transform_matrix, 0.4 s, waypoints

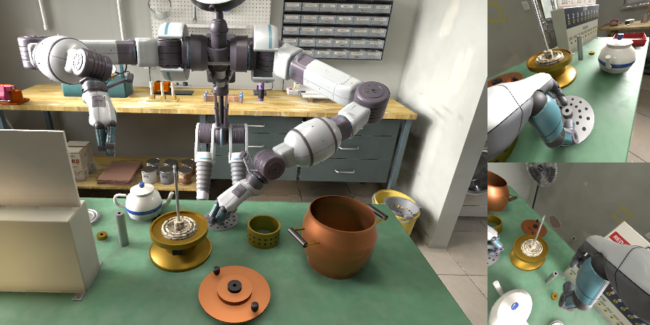R 655 -280 1093, 0 0 -100, 95 31 0, 23, tips 24 28 133, 25 88 136, 8 54 93. L 597 28 825, -22 -31 -92, -79 62 -2, 21, tips 24 -29 133, 25 -87 135, 9 -54 91. Base. Camera 1518 78 1482, -90 2 -43, 1 100 2
right matrix: -0.310 0.951 0.002 0.655 0.951 0.310 -0.003 -0.280 -0.003 0.000 -1.000 1.093; gripper: 0.023; thumb: 0.024 0.028 0.133; index: 0.025 0.088 0.136; middle: 0.008 0.054 0.093
left matrix: -0.575 -0.787 -0.225 0.597 -0.723 0.617 -0.311 0.028 0.383 -0.016 -0.923 0.825; gripper: 0.021; thumb: 0.024 -0.029 0.133; index: 0.025 -0.087 0.135; middle: 0.009 -0.054 0.091
base: 0.000 0.000 0.000

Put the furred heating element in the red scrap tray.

right matrix: -0.310 0.951 0.001 0.655 0.951 0.310 -0.003 -0.280 -0.003 0.000 -1.000 1.092; index: 0.025 0.089 0.135; middle: 0.008 0.054 0.092
left matrix: -0.575 -0.787 -0.225 0.597 -0.723 0.617 -0.311 0.028 0.383 -0.016 -0.923 0.837; middle: 0.009 -0.054 0.093
